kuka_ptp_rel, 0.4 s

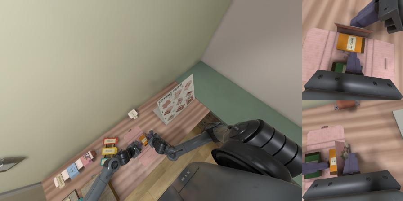R joints -3 28 -74 98 49 -50 -149, 296 -99 34, 58 0 -82, 1 -100 1, 0. L joints 26 32 -81 88 -30 -17 -158, 289 2 19, 1 -58 -82, -100 -1 0, 0. Torso joints 691. Base. Camera 207 -41 923, 33 -29 -90, -65 -76 0

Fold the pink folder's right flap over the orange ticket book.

R: PTP_REL {A1 0.35, A2 -1.46, A3 -0.53, A4 -1.09, A5 0.86, A6 -0.17, A7 -0.65}
L: PTP_REL {A1 0.00, A2 -0.12, A3 0.00, A4 -0.07, A5 0.02, A6 -0.01, A7 0.00}
L: GRIP(0.3)
